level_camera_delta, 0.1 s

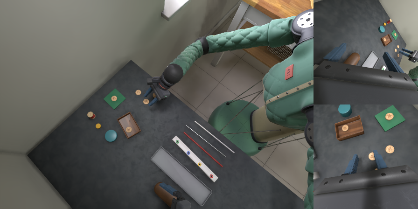R -47 908 338, -57 76 -31, -48 0 88, 45. L 8 784 -115, -64 66 39, 20 -35 92, 110. Camera 978, -1 95 32, 100 1 0

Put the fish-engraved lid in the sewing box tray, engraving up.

R526512535500502500500 L500500500500500500500
